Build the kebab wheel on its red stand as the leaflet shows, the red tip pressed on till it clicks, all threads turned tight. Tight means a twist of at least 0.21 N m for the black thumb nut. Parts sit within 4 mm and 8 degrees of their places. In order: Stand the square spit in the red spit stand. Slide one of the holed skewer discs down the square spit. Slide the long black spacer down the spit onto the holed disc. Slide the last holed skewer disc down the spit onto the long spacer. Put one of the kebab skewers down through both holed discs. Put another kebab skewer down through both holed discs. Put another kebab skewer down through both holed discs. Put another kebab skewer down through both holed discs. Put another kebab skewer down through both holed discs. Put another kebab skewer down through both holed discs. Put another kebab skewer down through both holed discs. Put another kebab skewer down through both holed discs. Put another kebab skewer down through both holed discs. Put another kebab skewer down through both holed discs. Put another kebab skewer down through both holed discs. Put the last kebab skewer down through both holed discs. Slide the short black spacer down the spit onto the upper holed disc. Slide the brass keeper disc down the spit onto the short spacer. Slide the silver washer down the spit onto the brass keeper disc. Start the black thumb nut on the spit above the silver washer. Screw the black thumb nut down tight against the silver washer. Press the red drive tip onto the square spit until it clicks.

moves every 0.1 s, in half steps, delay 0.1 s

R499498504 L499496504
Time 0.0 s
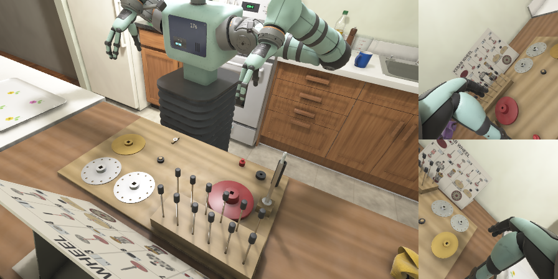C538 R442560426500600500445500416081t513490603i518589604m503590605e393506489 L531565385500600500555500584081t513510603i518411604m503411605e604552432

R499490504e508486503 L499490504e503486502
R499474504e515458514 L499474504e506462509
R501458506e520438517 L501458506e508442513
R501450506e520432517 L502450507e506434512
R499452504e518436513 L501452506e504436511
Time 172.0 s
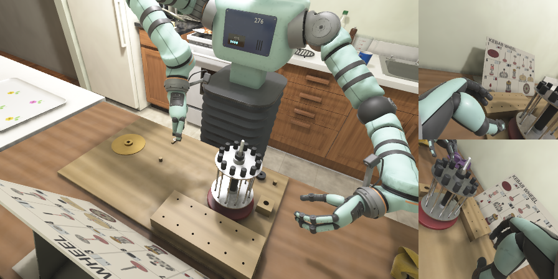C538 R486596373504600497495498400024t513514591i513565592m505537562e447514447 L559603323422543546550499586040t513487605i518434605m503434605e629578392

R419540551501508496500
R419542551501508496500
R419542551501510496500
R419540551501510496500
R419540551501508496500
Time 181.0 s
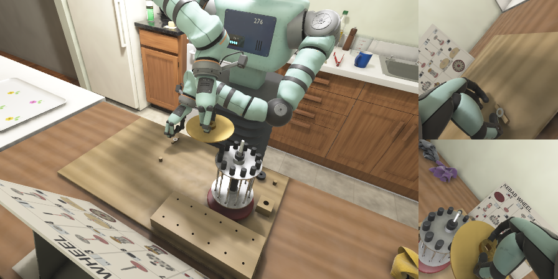C538 R508577358514599498477501403014t514521591i514557592m505538553e462511439 L479625410500600500556500583014t514479591i515442591m505463562e562592405

R506494499
hold
hold
hold
hold
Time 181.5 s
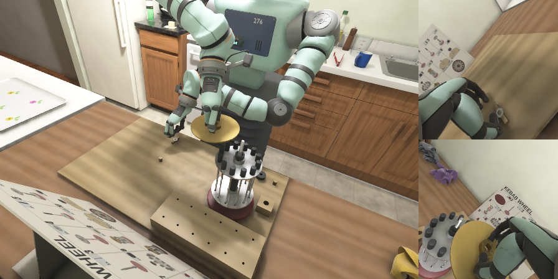C538 R509577357514599497477501403014t514521591i514557592m505538553e465511438 L479625410500600500556500583014t514479591i515442591m505463562e562592405

hold
L502498501
L502498501
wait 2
R520496490499498502500
R541496478500496503500
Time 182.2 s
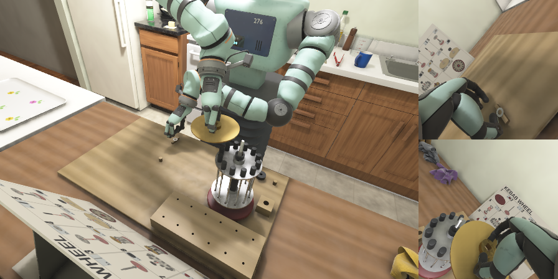C538 R510577356514599497477500403014t514521591i514557592m505538553e465511438 L479625410500600500556500583014t514479591i515442591m505463562e562592405

R557498471499496504500
R562498467499494504500
R553498473
R536498482499496502500
R518498493499498502500
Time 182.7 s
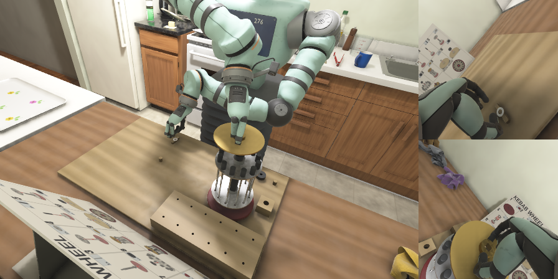C538 R523577348511599498481500402014t514521591i514557592m505538553e479516432 L480625409500600500556500583014t514479591i515442591m505463562e562592405

R504500501
R498506503
R500512503
hold
R500500503
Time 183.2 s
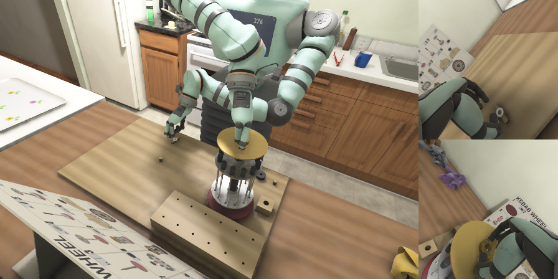C538 R525579347511599498482500402014t514521591i514557592m505538553e482518431 L479625410500600500556500583014t514479591i515442591m505463562e562592405

hold
hold
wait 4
R501496506
hold
hold
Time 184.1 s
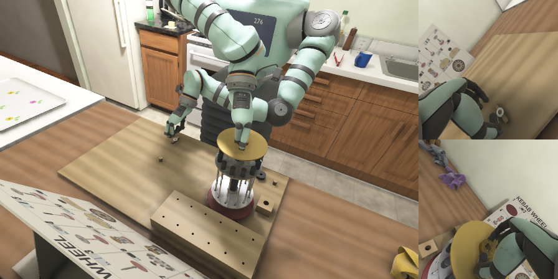C538 R525580347511599498482500402014t514521591i514557592m505538553e482518431 L479625410500600500556500583014t514479591i515442591m505463562e562592405

hold
R502516501
R502534501
R502536501502498501500
R502528501
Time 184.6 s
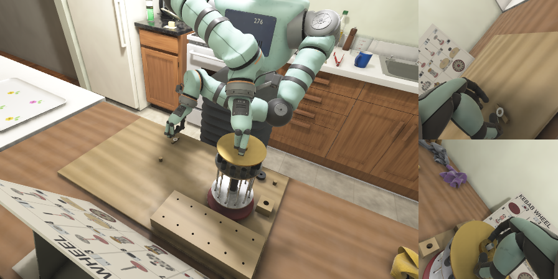C538 R525585347511599498482500402014t514521591i514557592m505538553e482521430 L479625410500600500556500583014t514479591i515442591m505463562e562592405

R502516501
hold
hold
hold
L500514503
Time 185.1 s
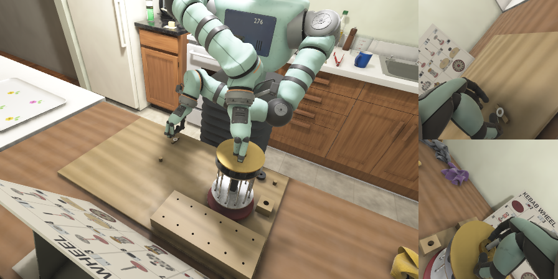C538 R525588347510599499483501401014t514521591i514557592m505538553e483524430 L479625410500600500556500583014t514479591i515442591m505463562e562592405

L500528503499500502500
L500526503
L500518503
L500512503
L500506503
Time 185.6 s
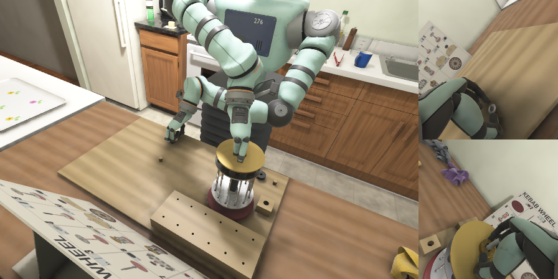C538 R525588347510599499483501402014t514521591i514557592m505538553e483524430 L479632410500600500556500583014t514479591i515442591m505463562e563593405

L500502503
hold
Li499500501
hold
Lt500497500i500502501
Lt500495500i500504501
L500502503i500505501
hold
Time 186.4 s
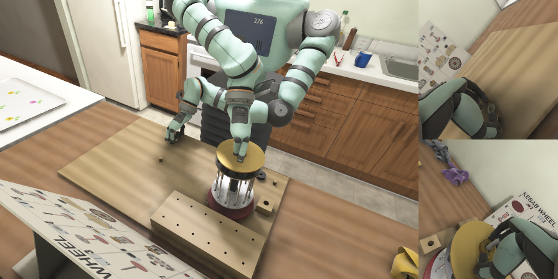C538 R525588347510599499483501402014t514521591i514557592m505538553e483524430 L479632410499600500556501583011t514477590i514444591m505463562e563593405

Li501504500
Lt501499500i501504500
Lt500498500i500504500
Lt501498501i500504501
R500496503 Lt501501500i500500501
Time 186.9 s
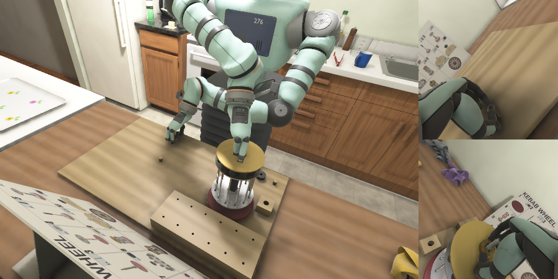C538 R525588347510599499483501401014t514521591i514557592m505538553e483524430 L479632410499600500556501583005t514474590i515449591m505463562e563593405

Lt501499499i500502499m500500499
Lt501498498m500500497
Lt500497499i500503499
Lm500500497
Lm500500497
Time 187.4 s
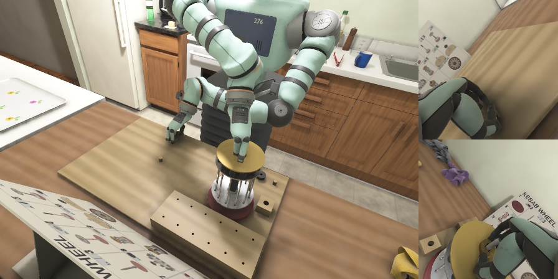C538 R525588347510599499483501401014t514521591i514557592m505538553e483524430 L479632410499600500556501583005t515474590i515450591m505463560e563593405

hold
hold
Lm500500497
hold
hold
R500498503t500502499i501497499
